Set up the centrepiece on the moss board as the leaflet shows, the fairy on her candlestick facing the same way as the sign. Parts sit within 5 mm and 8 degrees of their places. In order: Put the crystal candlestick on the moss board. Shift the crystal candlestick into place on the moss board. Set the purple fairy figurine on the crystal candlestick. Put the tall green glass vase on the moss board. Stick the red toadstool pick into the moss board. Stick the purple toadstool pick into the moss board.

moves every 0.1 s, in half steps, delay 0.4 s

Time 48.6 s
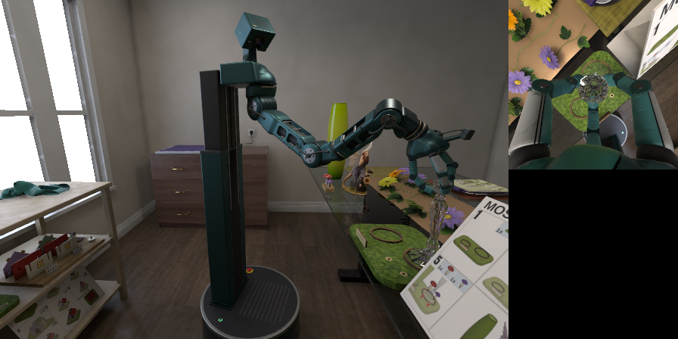C514 R624558400529592473405524480032t500475652i522513652m481511652e555543456

R499506501i480487489m519490490
R500498500i480487489m519490490
Ri480487489m519490490
R500498500i480487489m519490490
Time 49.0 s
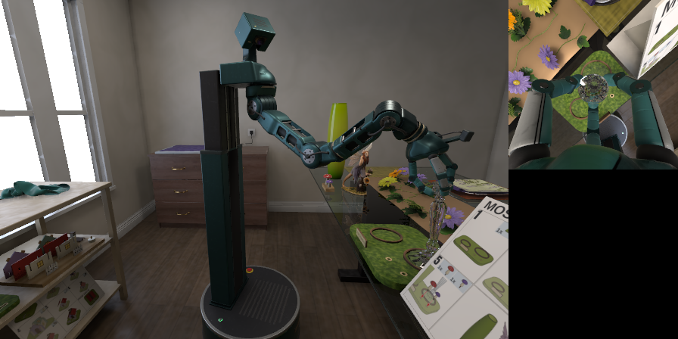C514 R624558400530592473405525480032t500475652i522513652m481511652e555543456

Ri480487489m519490490
Ri480487489m519490490
Ri480487489m519490490
Rt500492500i502501499m496502499
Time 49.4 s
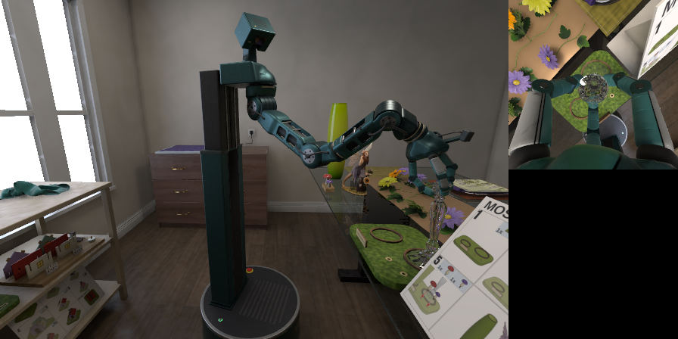C514 R624558400530592473405525480032t500475652i522513652m481511652e555543456

Ri504502499
Rt500493499m496502499
Rt500492499i505503499m495503499
Rt500489500i507504500m493504500
R500502500t500491501i508505501m492505501
Ri509505502m491505502
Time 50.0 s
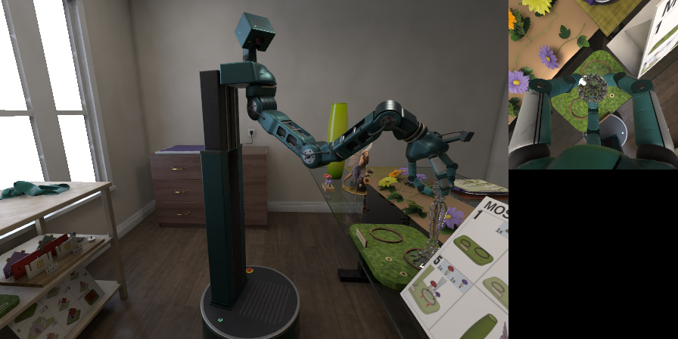C514 R624558400530592473405525480038t500470652i523513651m479512651e555543456

Rt500499501m491505502
hold
Ri502501500
hold
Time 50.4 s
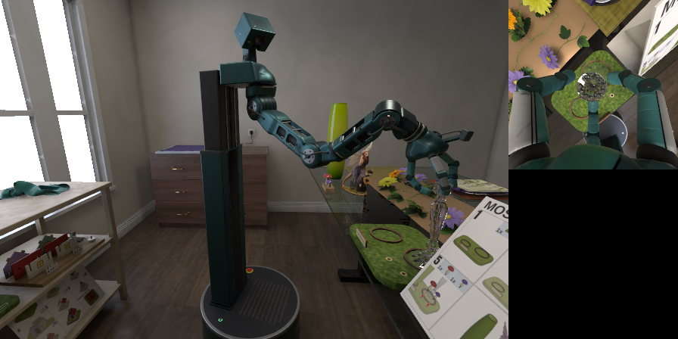C514 R624558400530592473405525480058t500458651i531518651m471517651e555543456

hold
R493478507
R487456516
R483446534497498500500
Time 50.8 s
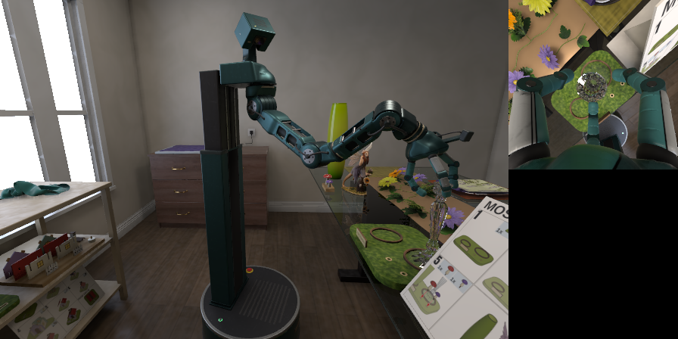C514 R624558400530592473405525480068t500458652i537521653m464521653e555543456

R485452555494494497500
R490474581489490494500
R496498600486488492500
R500516610484486490500
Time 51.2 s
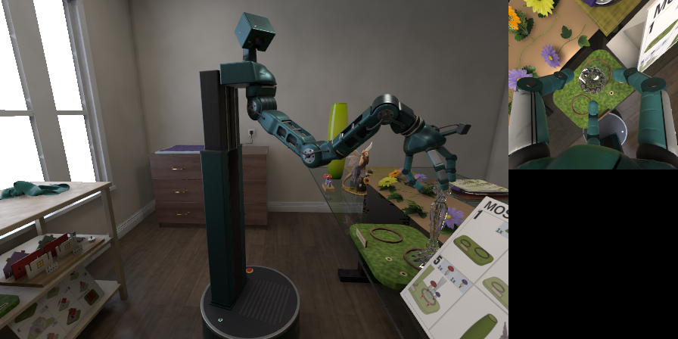C514 R622551403530591472405525479068t500458652i537521653m464521653e555543456

R500522610483486489500
R500524610482486490500
R499526609483486492500
R499526609484486490500
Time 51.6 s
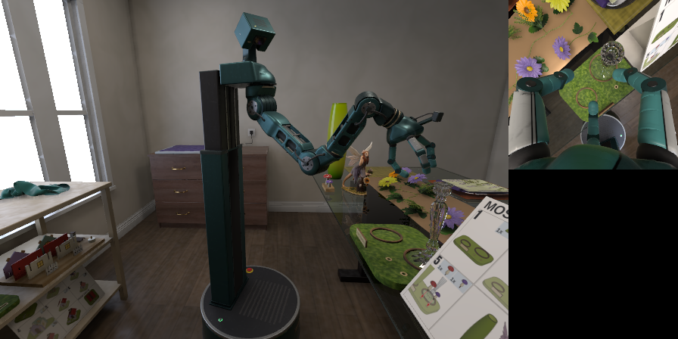C514 R621548422538586466409528469068t500458652i537521653m464521653e554555466

R497526607484486490500
R497526607484486490500
R497526607484486490500
R496526606484486490500
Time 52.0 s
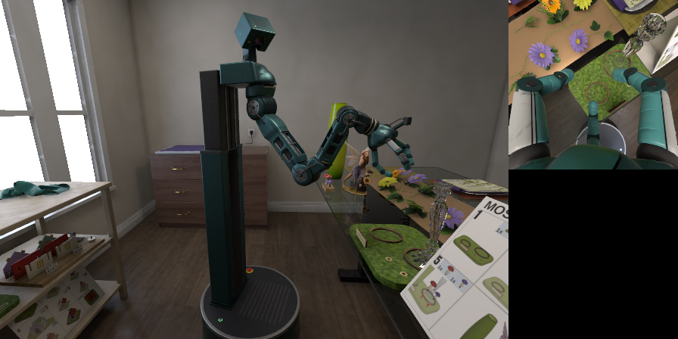C514 R621553444548578460415530457068t500458652i537521653m464521653e550569482

R494526605484486490500
R493526606484486490500
R493526606484486490500
R493526606484486490500
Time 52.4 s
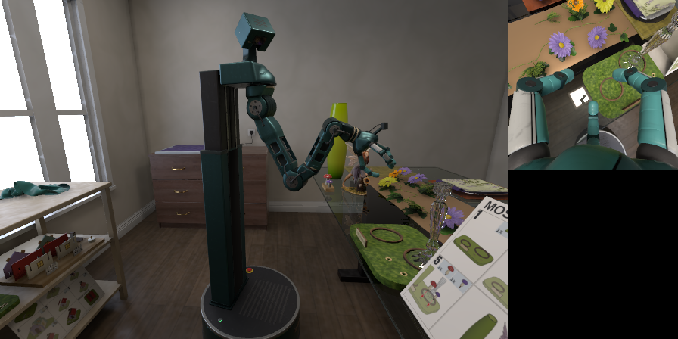C514 R620558466557569456422530445068t500458652i537521653m464521653e541579498

R492526605484486490500
R490524606484486490500
R490524606484486490500
R490524606484486490500
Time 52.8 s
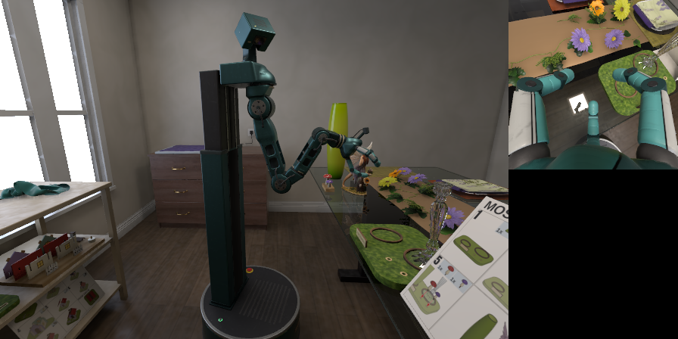C514 R619563489566560455430528434068t500458652i537521653m464521653e527585511

R490526606484486490500
R489524605486486492500
R487524606486488492500
R487522606487488490500
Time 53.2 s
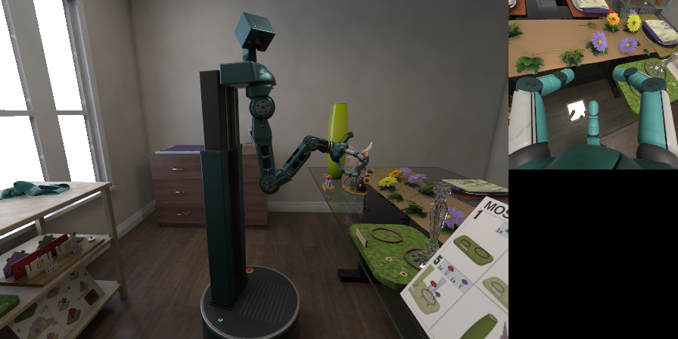C514 R617568511574549455438524425068t500458652i537521653m464521653e514586516

R487524606487486490500
R489522605486486492500
R489522605484486490500
R489522602486488492500
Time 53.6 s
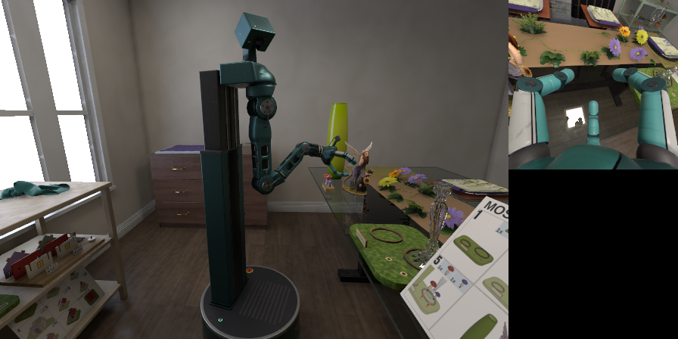C514 R615573533581539457447520418068t500458652i537521653m464521653e509587515

R490520598487488493500
R493518586489488494500
R496516572490490493500
R501514555492492494500
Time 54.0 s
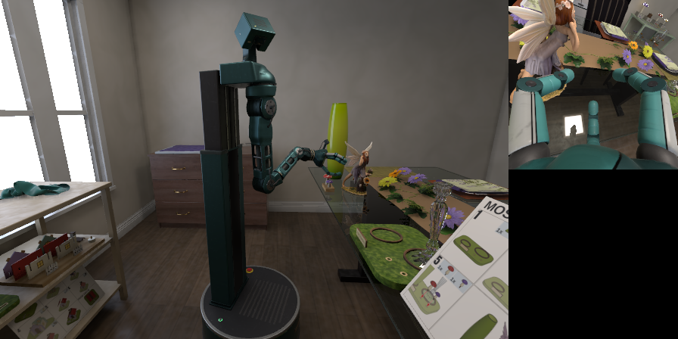C514 R613576552587530460455515412068t500458652i537521653m464521653e510587516

R509512540494494497500
R507506521
R503502506
hold
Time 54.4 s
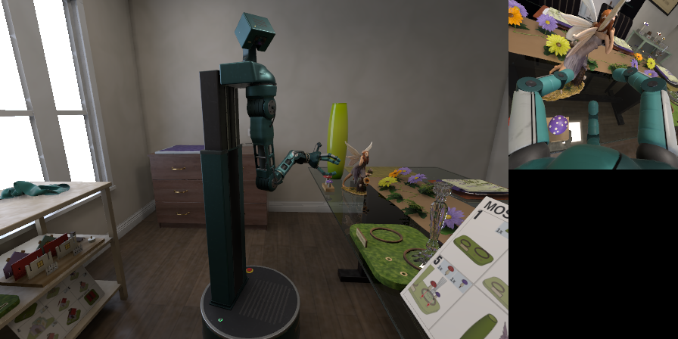C514 R612580570591522465462509408068t500458652i537521653m464521653e515586523

hold
hold
hold
Rt500485501i495497502m504498502
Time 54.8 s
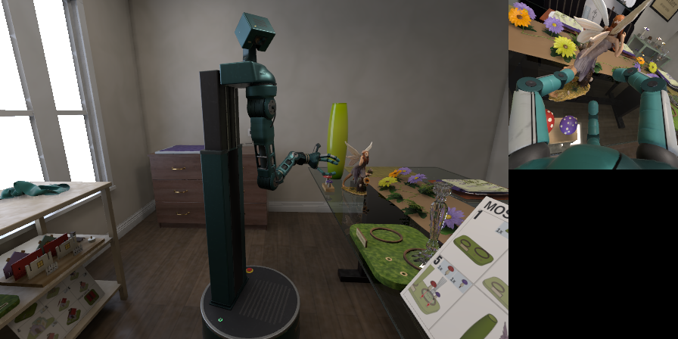C514 R613581573592521466463508407068t500458652i537521653m464521653e516586525

Ri496498502
Rt500485500i496497502m505497502
Rt500489499i494496500m507496500
Rt500491500i493496500m507496500
Ri492496499m508495499
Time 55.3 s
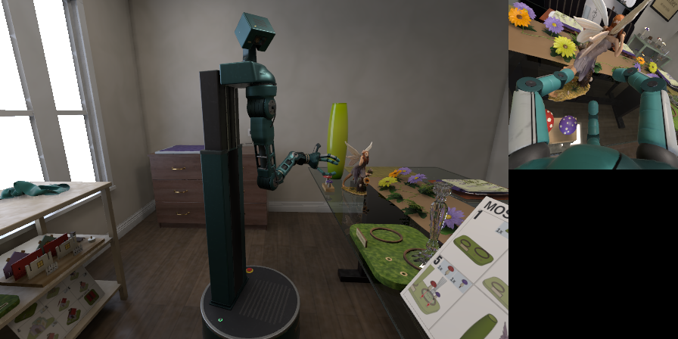C514 R613581573592521466463508407071t500451653i535520654m465520654e516586524

Rt500495500i493496499m508496499
Rt500495501i493496499m508496499
Rt500495500i493496499m508496498
Rt500496500i494496499
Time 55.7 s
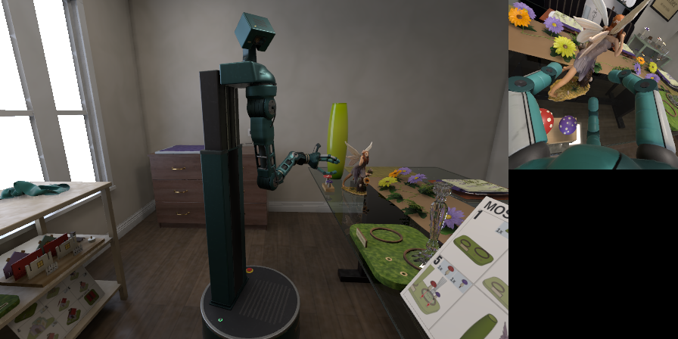C514 R613581573592521466463508407070t500436653i528516654m472516654e516586524

Rt500495500m503498499
hold
R504500499t500494500
R523506491t500493499
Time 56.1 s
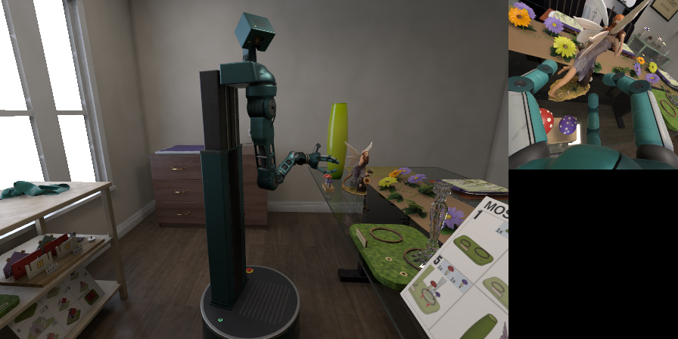C514 R613581573592521466463508407061t500430653i520512653m481511653e516586524

R542510483t500493499
R557514477501500499500t500495499
R562514477
R565516477
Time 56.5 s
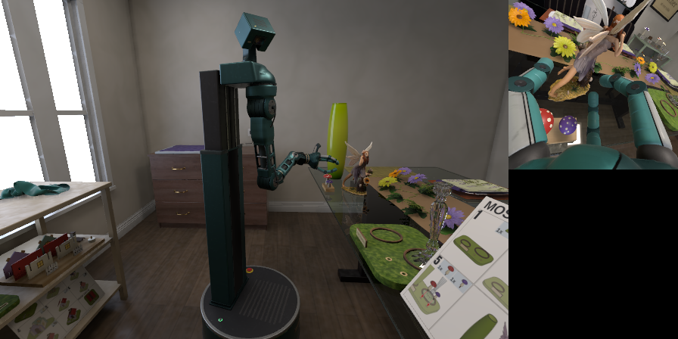C514 R613581573592521466464508407061t500424653i517510653m483510652e516586525

R564514476t500499500
R559512477
R551512480
R538508487
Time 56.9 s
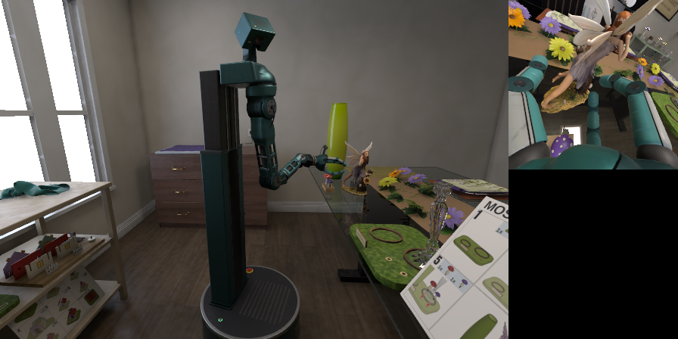C514 R625584568592521466463509407065t500418652i517510653m483510652e521585526

R527506493
R520502503
R514502508
hold
